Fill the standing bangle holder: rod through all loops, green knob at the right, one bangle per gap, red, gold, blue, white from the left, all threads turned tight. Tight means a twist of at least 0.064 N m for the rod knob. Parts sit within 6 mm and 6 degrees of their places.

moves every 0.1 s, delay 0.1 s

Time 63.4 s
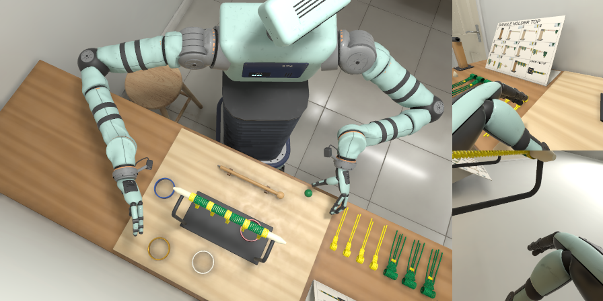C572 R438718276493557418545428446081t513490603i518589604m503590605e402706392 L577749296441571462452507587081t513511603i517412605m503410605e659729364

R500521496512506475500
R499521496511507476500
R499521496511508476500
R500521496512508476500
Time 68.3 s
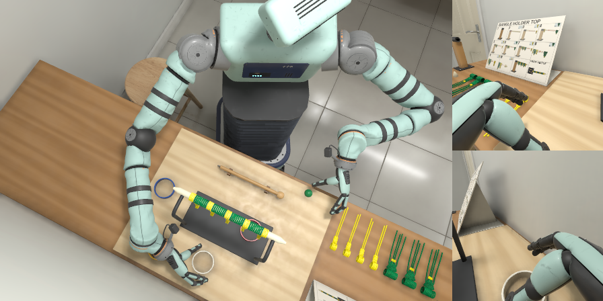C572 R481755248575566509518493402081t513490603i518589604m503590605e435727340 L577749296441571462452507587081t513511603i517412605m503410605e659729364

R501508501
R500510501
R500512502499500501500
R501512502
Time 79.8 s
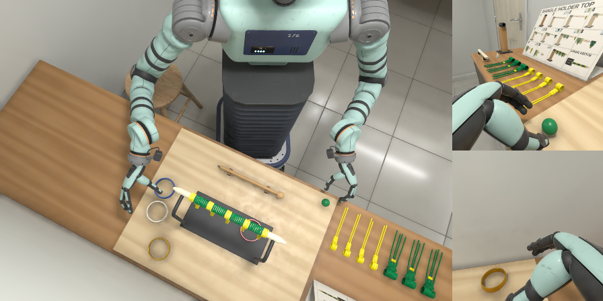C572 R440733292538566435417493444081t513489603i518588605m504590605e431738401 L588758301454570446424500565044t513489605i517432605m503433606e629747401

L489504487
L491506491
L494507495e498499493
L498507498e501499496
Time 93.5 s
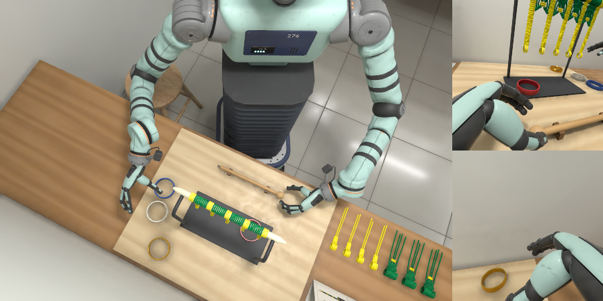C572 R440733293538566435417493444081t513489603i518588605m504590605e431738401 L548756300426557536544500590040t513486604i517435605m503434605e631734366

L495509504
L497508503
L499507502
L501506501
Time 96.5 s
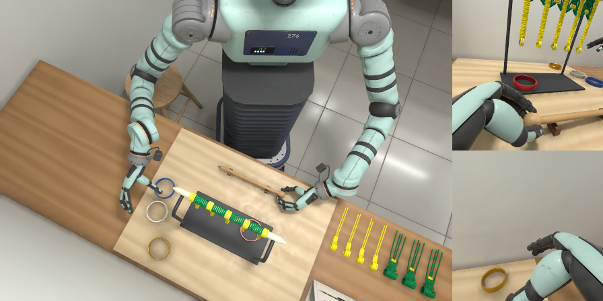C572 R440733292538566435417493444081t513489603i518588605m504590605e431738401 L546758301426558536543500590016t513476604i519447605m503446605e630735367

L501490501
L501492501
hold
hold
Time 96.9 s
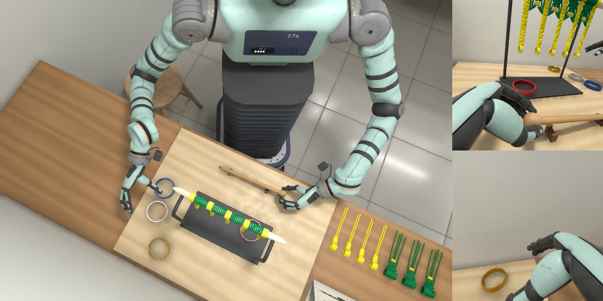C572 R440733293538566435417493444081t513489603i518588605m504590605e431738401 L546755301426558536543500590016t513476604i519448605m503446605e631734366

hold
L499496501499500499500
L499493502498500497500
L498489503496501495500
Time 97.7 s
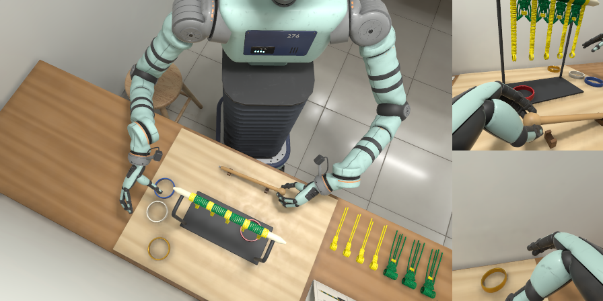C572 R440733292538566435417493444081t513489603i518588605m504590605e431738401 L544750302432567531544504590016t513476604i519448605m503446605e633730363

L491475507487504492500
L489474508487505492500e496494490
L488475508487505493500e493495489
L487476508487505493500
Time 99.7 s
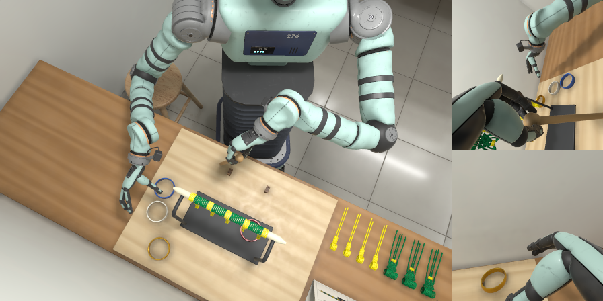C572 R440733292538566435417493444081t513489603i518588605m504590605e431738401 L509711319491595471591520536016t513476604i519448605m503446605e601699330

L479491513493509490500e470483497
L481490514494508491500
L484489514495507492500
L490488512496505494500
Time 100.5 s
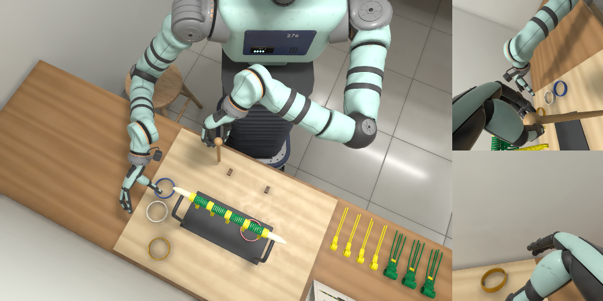C572 R440733293538566435417493444081t513489603i518588605m504590605e431738401 L495703329507590456599500516016t515476604i518447605m503447605e582683328

L501498502
hold
hold
L501498501
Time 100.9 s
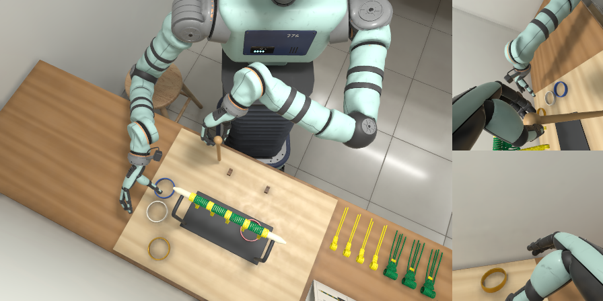C572 R440733292538566435417493444081t513489603i518588605m504590605e431738401 L494702329507590456599500516016t514476604i518447605m503447605e581682328

Lt501481494i499512496
Lt500481494
hold
Lt499481493m501506497
hold
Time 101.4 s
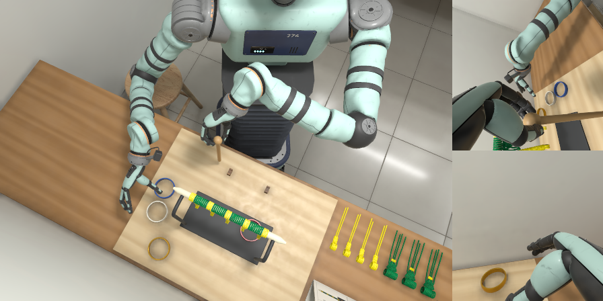C572 R440733293538566435417493444081t513489603i518588605m504590605e431738401 L494702329507590456599500516016t514476604i517447605m503446605e581682328

hold
hold
hold
B498502497
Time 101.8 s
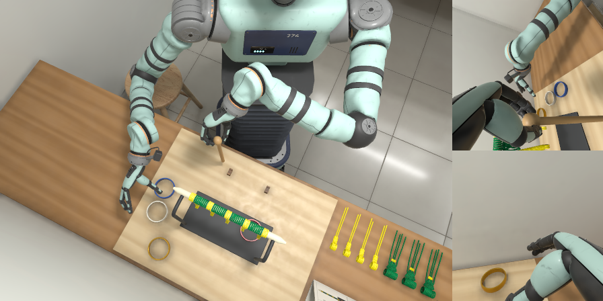C572 R440733293538566435417493444081t513489603i518588605m504590605e431738401 L494702329507590456599500516017t511475604i517447605m504445605e581682328

B492508486
L502498503499500500500 B484516470
B477525456
B471532444
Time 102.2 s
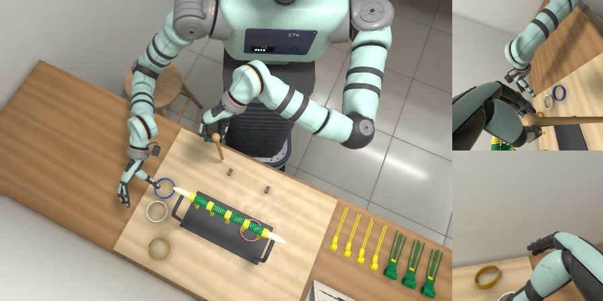C572 R437734300535566434415494448081t513489603i518588605m504590605e434738409 L493703333505590456599500511017t511475604i517447605m504445605e581682330

L505497503 B467536436
B464539432
R500500499501500500500 B464540431
B467537435
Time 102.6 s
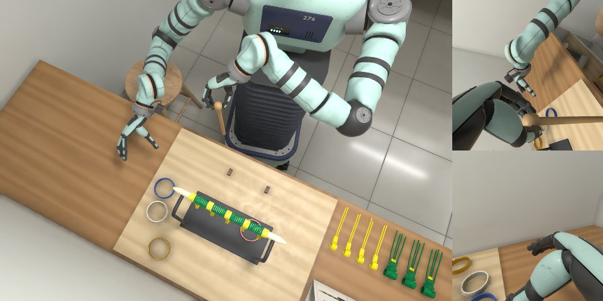C572 R434733335522566428407493465081t513489603i518588605m504590605e450738442 L495702358496589455600500492017t511475604i517447605m504445605e580682336

B471532443
B476526454
R499500499 B483518467
B491509483
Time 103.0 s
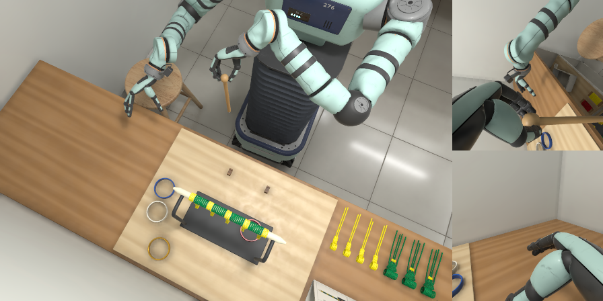C572 R435733364510566426402493480081t513489603i518588605m504590605e470738469 L500702377489589456597500476017t511475604i517447605m504445605e579683343

hold
hold
hold
hold
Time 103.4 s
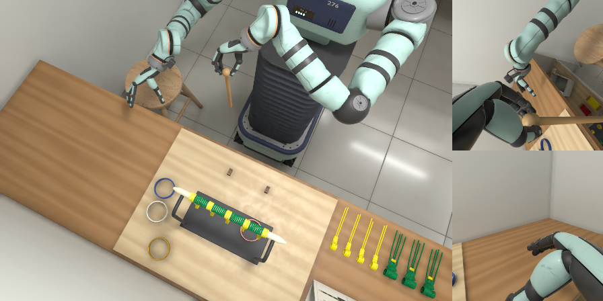C572 R436734372507566426401494485081t513489603i518588605m504590605e474738473 L501703381487589457596500472017t511475604i517447605m504445605e579683344

hold
hold
hold
hold
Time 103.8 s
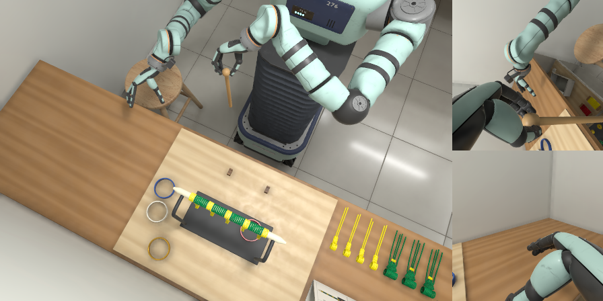C572 R436733372507566426401493485081t513489603i518588605m504590605e474738473 L501702382487589457596500472017t511475604i517447605m504445605e579682344

R501502505500500498500 L504503498500498500500
R502506511499499496500 L509507495500496501500
R503511518498499494500 L514513491500493501500
R503516525498499491500 L519519487500490501500
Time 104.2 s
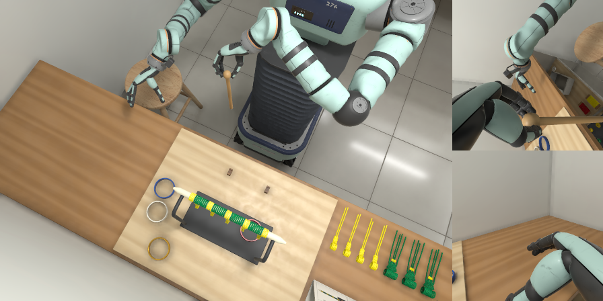C572 R436735373509566425401496485081t513489603i518588605m504590605e474738476 L502704381488589457597500474017t511475604i517447605m504445605e581684343

R503522532498498488500 L523526483499488501500
R503526536497498486500 L526529480499486501500
R503527537497498485500 L527531480500485501500
R503527537497498485500 L527531480500485501500
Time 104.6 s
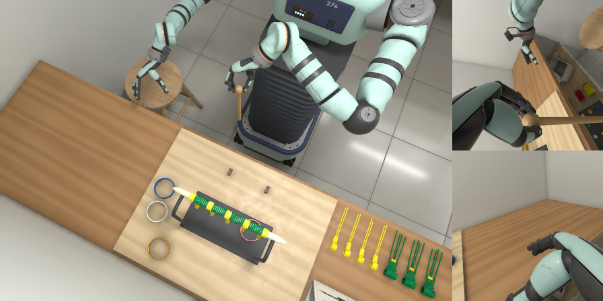C572 R437745387522560423403513482081t513489603i518588605m504590605e480736491 L512716373494589455600503493017t511475604i517447605m504445605e589690339

R503527538497498485500 L527531479499485501500e524524497
R503527538498498486500 L526531479499485501500
R503528537498497486500 L526531480500485501500
R504528537497497485500e506487520 L527531480500486501500
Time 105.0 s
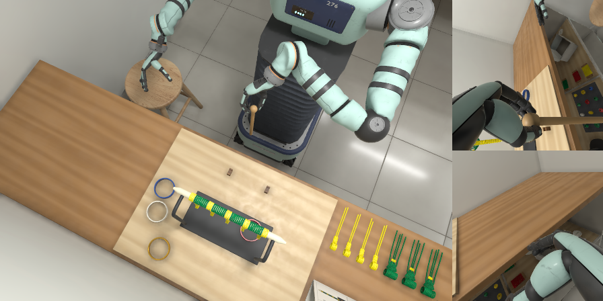C572 R438756401536551422408531478081t513489603i518588605m504590605e484729506 L522728364502589454599504512017t511475604i517447605m504445605e600700337

R505526535498498485500e508493513 L528530480499486501500
R507524531499499485500 L529529481499487501500
R512519523500500485500 L532528484500489501500
R517515516502500484500 L535527486500490500500
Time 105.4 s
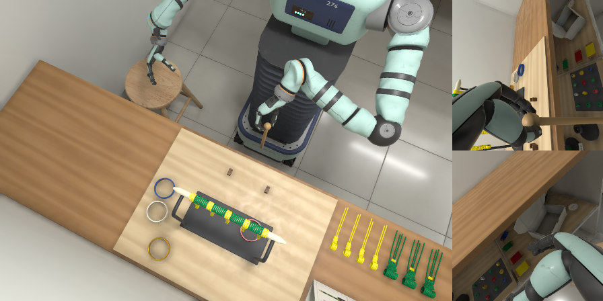C572 R441769418550537422419553474081t513489603i518588605m504590605e487725512 L536744354511589455593507536017t511475604i517447605m504445605e613709338

R521511508504501483500 L537525488500491500500e533509502
R524508501505501483500 L538524489500493500500e534505502
R526506499506501483500 L538524489499493500500e535503504
R526505498506502483500 L539523490499493500500e535501505
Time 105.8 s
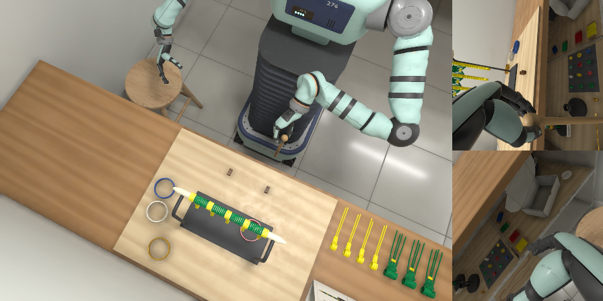C572 R450775423557527422435573478081t513489603i518588605m504590605e487723515 L552756349516589457588507548017t511475604i517447605m504445605e628713339

R526506498506502483500 L539523491500493500500e534499506
R527506498506502483500 L539524491500493499500e533498506
R526505498506502483500 L539524490500493499500e531496507
R526506499507502483500 L539524490500494500500e530495507
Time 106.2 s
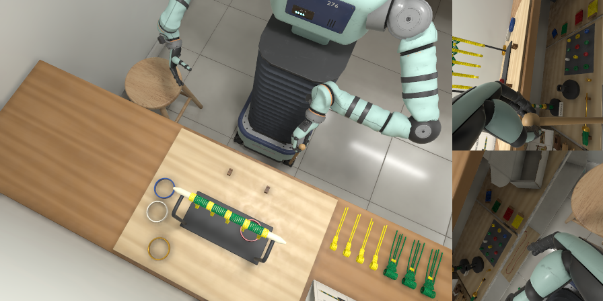C572 R461778422560519422456589488081t513489603i518588605m504590605e485720515 L569767344521589459582507557017t511475604i517447605m504445605e643713341

R526506499506501483500 L538525490500495500500
R526506498506501483500 L535526490
R526506496505502484500 L531529489500502500500
R525508494504503484500 L528532489500506500500e514490503
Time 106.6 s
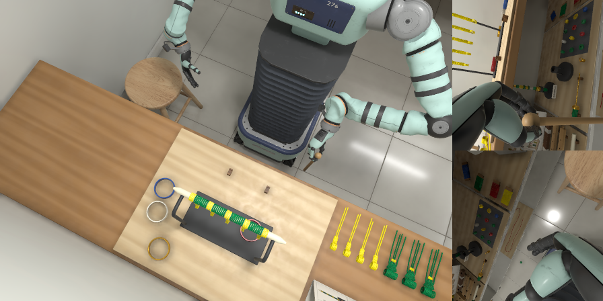C572 R471781421562511422477597496081t513489603i518588605m504590605e482719514 L583777340524589460578507562017t511475604i517447605m504445605e656710345

R522511488501503484500 L525536489500511500500e509491501
R520515481499504485500 L521538488500514500500e505495500
R518519473496506486500 L519539488500516500500e502501501
R515522467493507486500 L519538488501516501500e501505502
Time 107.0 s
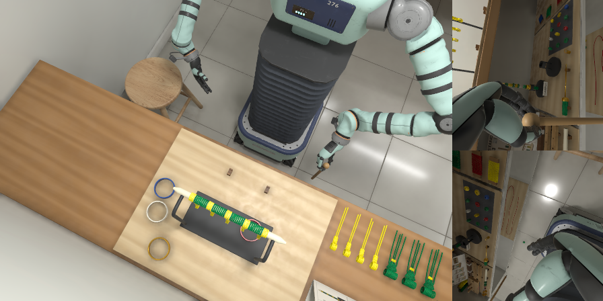C572 R481785416559499420502600501081t513489603i518588605m504590605e484726509 L595793335519588457585507552017t510475604i517447605m504445605e660708346

R514523464492508487500 L517534489501514501500e499507503
R514523464492508487500 L514529491500512500500e497509504
R513520468493507489500 L511520494500509500500e498507503
R511517473495506491500 L507512497500506500500
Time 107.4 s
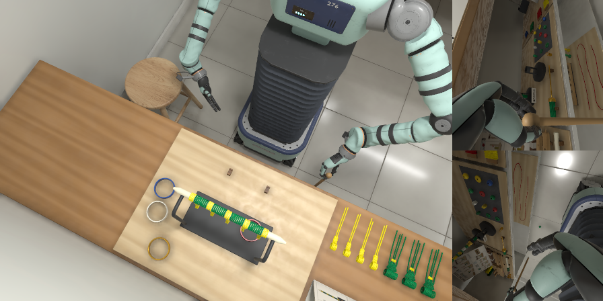C572 R488796399546476415526596487081t513489603i518588605m504590605e492742494 L603812329508589454595507530017t510475604i517447605m504445605e659711347

R507512481497505493500 L503505499
R505508488498504496500
R503503494499502498500
hold
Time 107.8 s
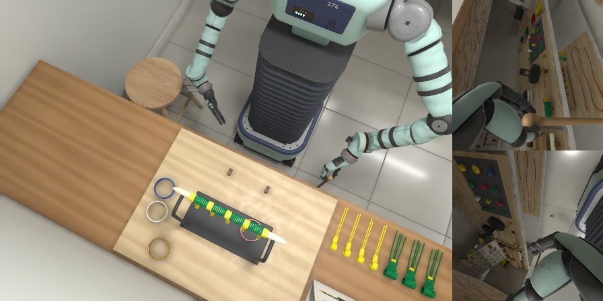C572 R492802390537465414535591478081t513489603i518588605m504590605e498748483 L604815328505589454597507525017t510475604i517447605m504445605e659713348

hold
hold
hold
hold
R499500502
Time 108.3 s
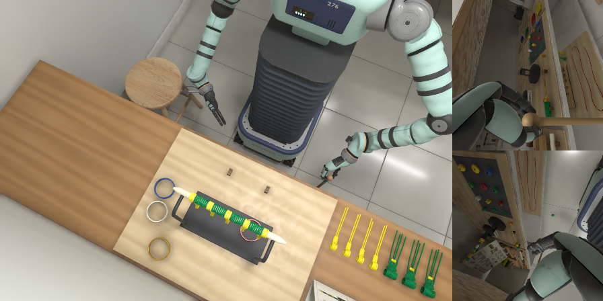C572 R492802389536465413535591478081t513489603i518588605m504590605e498748482 L604815328505589454597507525017t510475604i517447605m504445605e659712348

L499498501
hold
hold
hold
R500500501 L500500501
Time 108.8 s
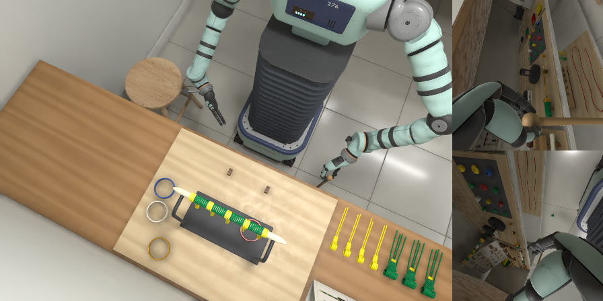C572 R492803390536465413535591478081t513489603i518588605m504590605e498748482 L604815328505589454597507525017t510475604i517447605m504445605e659712348

R500503501e500504499 L501504501e508509507
R500508501e499510500 L501509501e515517512
R501514501e499515501 L501514501501500500500e515523511
R500518501e498519501 L500518501e513526509
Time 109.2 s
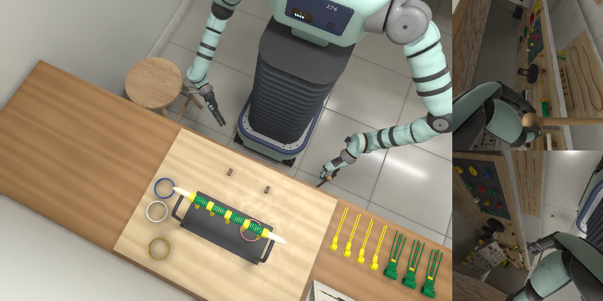C572 R492806390536465413535591478081t513489603i518588605m504590605e498750482 L605819329506589455596507525017t510475604i517447605m504445605e662717350

R500522501e498521500 L500521501e511530509
R500525501501500500500e499523497 L500524501e510533511
R500524501e499522497 L500523501e508531509
R501520501e499521500 L501520501e506527506
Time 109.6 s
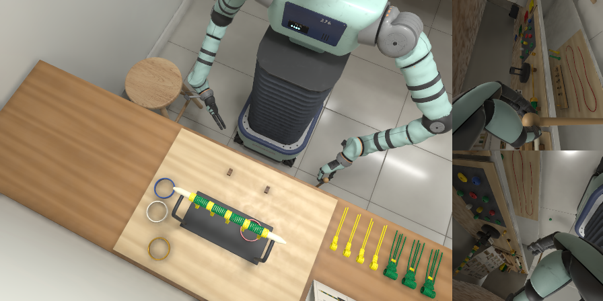C572 R492816390536466413536591479081t513489603i518588605m504590605e497759481 L604828329506589455597506525017t510475604i517447605m504445605e667730355

R501519501e498520501 L501519501e506525504
R500519501e498521500 L500519501e505525504
R500518501e498520501 L500518501500500500500e505524503
R500519501e498520500 L500519501e505524503
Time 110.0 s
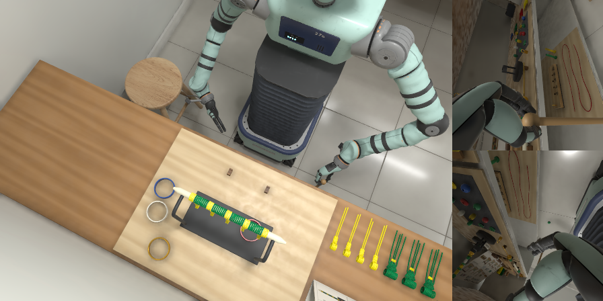C572 R492826390536466413535591479081t513489603i518588605m504590605e497769481 L605839329506589455597506525017t510475604i517447605m504445605e669741357

R500519501e498520500 L500518501e504524502
R500517501e498520501 L500517501e505523502
R500518501e498520501 L500518500e504524502
R500519501e498521501 L500519501e504524502
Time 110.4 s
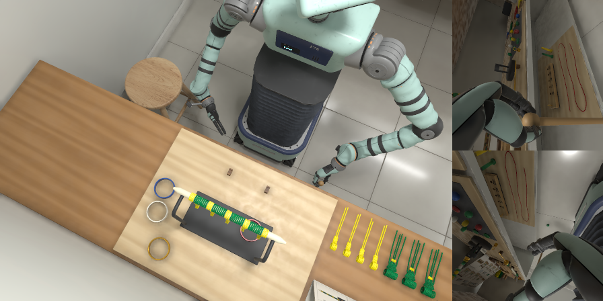C572 R492834390536466413535591480081t513489603i518588605m504590605e496777482 L605847329506589456597506525017t510475604i517447605m504445605e671751358

R500519501e497521501 L500519501e504525502
R500518501e497521502 L500518501e505524502
R500519500e497522500 L500519500e504525503
R500519500e497521500 L500520500e504525503
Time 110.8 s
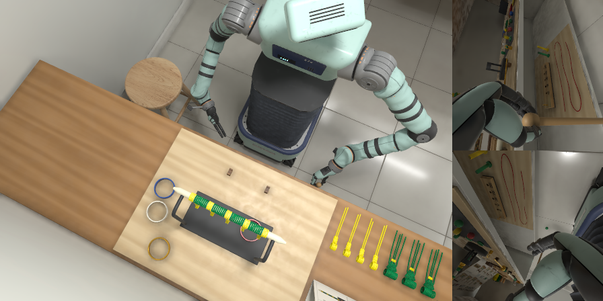C572 R492844390536467413535591480081t513489603i518588605m504590605e495786483 L605857329506590456597506525017t510475604i517447605m504445605e673762359

R500518500e497521501 L500518500e504524503
R500518501e497521501 L500517500e504524503
R500518501e496520501 L500517500e504524503
R500517500e496520501 L500517500e504524504
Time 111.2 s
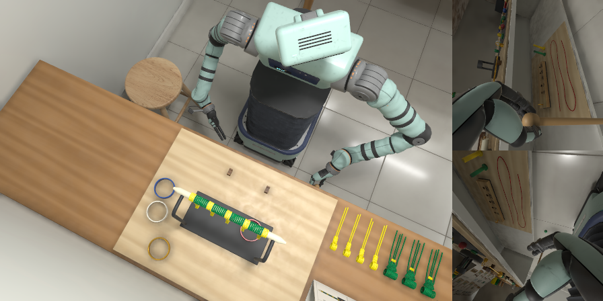C572 R492852390536466413535591480081t513489603i518588605m504590605e493795483 L605865329506589456597506525017t510475604i517447605m504445605e675773360

R500518500e496520500 L500518500e504525506
R500517500e496520501 L499516500e504525508
R500512500499500500500e495518503 L499512500e505522506
R500507500e495513503 L500507499498500500500e504517507
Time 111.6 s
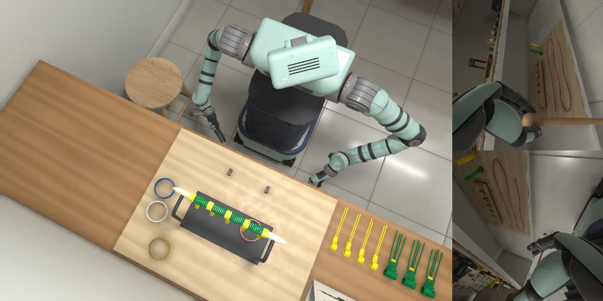C572 R492861390536466413535591479081t513489603i518588605m504590605e491804484 L604874329506590456597506525017t510475604i517447605m504445605e677783362

R499502500499500500500e496507501 Le503511511
R499499500e498502498 L500499500499500501500
R500499501499500500500e499501497
L500500501
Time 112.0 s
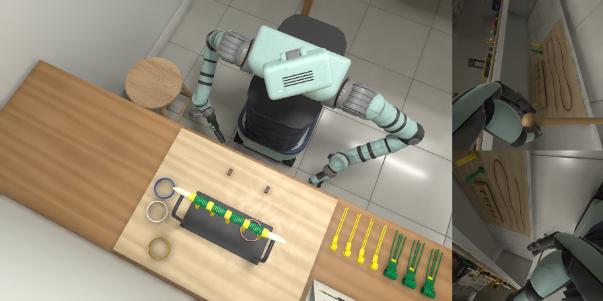C572 R492862389536465413535591478081t513489603i518588605m504590605e490807485 L604875328505589454597507525017t510475604i517447605m504445605e679788365

hold
hold
R503503499502500499500 L500502500500501500500
R506506497504500498500 L500505499500503500500
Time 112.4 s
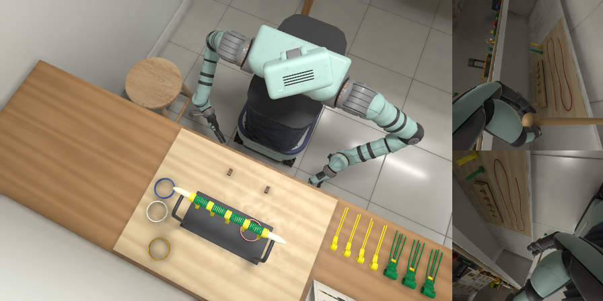C572 R492862389536465413535591478081t513489603i518588605m504590605e490807485 L604875328505589454597507525017t510475604i517447605m504445605e679788366

R510511494506500497500 L501509497500504500500
R514515492509501497500 L501512495500506500500
R518519490512501495500 L501516494500507500500
R521521488513500494500 L501518493500508500500
